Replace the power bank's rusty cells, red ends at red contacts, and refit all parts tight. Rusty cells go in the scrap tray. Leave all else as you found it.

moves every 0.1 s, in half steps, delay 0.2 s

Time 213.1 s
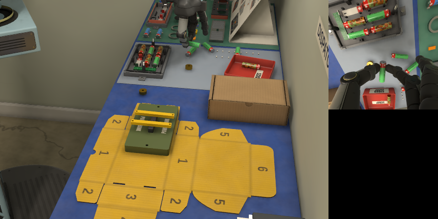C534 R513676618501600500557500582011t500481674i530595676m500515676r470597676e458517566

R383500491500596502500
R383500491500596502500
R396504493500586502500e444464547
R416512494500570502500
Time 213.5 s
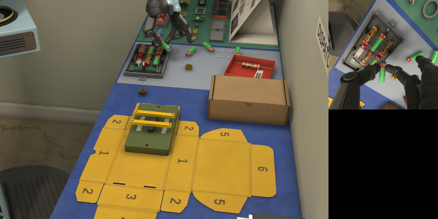C534 R490676617500600500595500530011t500481674i530595676m500515676r470595677e444506578

R448524496500546502500
R472532497500524502500
R490524500
hold
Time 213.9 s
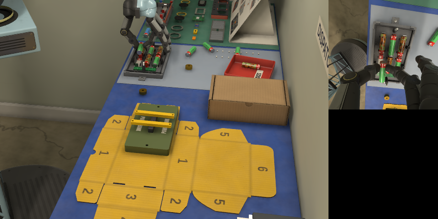C534 R475679616500600500599500487011t500481674i530595677m500515676r470595677e440504586

R500500500
hold
hold
hold
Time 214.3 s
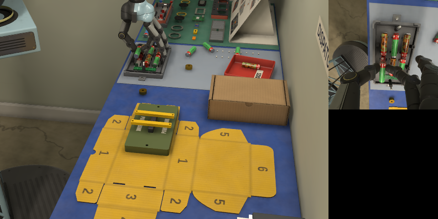C534 R474681616500600500599500485011t500481674i530595677m500515676r470595677e441505586

hold
hold
R500508502500502500500
R502516504
R502522504
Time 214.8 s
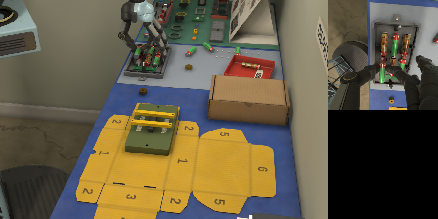C534 R474682616500600500599500485011t500481674i530595677m500515676r470595677e441505587

R502520502502500498500
R500516500
R500512500
hold
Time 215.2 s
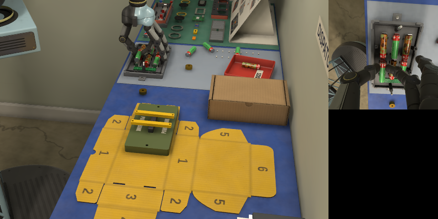C534 R475686616500600501599500485011t500481674i530595677m500515676r470595677e444508589

hold
hold
Rt500508497m500487495
Rt500499500m500499500
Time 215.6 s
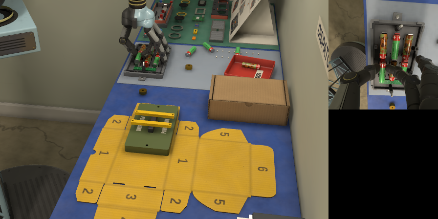C534 R475687616500600501599500485011t500481674i530595677m500515676r470595677e444508590

Rm500501500
Rm500499500
R500490500t500501500
R500476500498500500500
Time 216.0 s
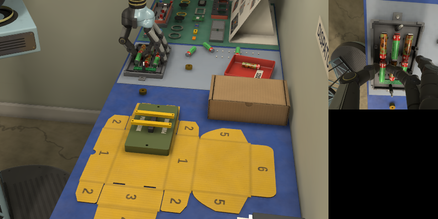C534 R475687616500600501599500485014t500479675i530595677m500517677r470595677e444508590

R498468498498518500500m500498499
R498474496498550502500i500510495m500502500r500510495
R498486494500580502500t500499501i500517491m500504501r500517491
R498494492500594500500i500519489r500517490
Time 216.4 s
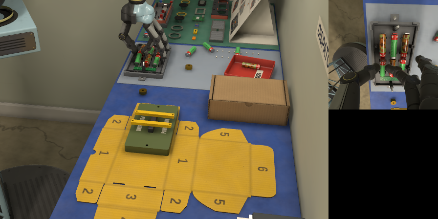C534 R474682616500600500596500471012t500480675i530596676m500515676r470596676e440505589

R496498490500598500500i500516489m500503501r500515490
R496500490500600500500t500499501i500512491m500502501r500511491e485496525
R497500488500600500500i500510492r500511491e487498525
R497500488500600500500i500507494r500508493
